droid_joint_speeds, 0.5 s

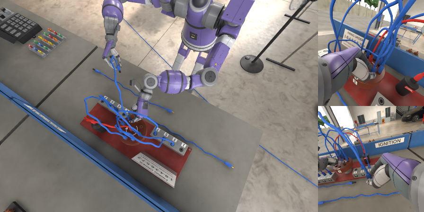R joints 86 83 -61 119 73 -37 76, 523 -248 199, 22 67 -70, 95 -31 0, 3, tips 14 34 124, 16 58 125, 7 45 63, -11 43 56. L joints 94 8 -65 70 13 -74 123, 725 -24 151, 54 -46 -70, -64 -77 1, 3, tips 16 -34 124, 16 -59 125, 7 -45 63, -10 -43 56. Torso joints 436. Base. Camera 839 234 871, -32 -21 -92, -52 85 -1

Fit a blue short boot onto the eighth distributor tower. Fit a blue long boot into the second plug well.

[0.00, 0.00, 0.00, -0.01, 0.01, -0.01, -0.01, 1.00, 0.000, 0.000, 0.000, 0.000, 0.000, 0.000, 0.000, 0.000, 0.000, 0.000, 0.000, 0.000, -0.05, -0.01, -0.01, -0.05, -0.05, 0.07, 0.02, 0.99, 0.002, -0.016, -0.012, 0.004, 0.014, -0.014, 0.000, 0.000, 0.000, 0.000, 0.000, 0.000, 0.000, 0.000, 0.000, 0.000]
